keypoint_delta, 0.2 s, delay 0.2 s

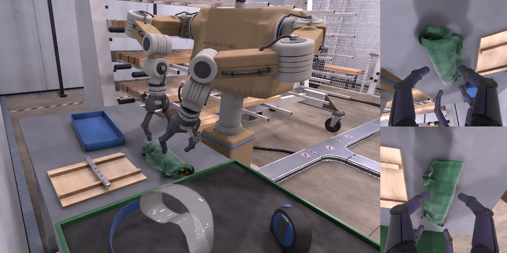R -95 380 853, 4 100 -7, 73 2 68, 59, tips 0 -38 146, 0 38 147. L -26 380 744, -22 91 34, -92 -8 -38, 59, tips 0 38 146, 0 -37 147. Base. Camera 459, 2 37 93, 100 -5 0

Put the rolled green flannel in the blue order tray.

R506500502489501507514499489t500498500i500500500 L508503499495500495491489523t500500500i500498500 B500500500
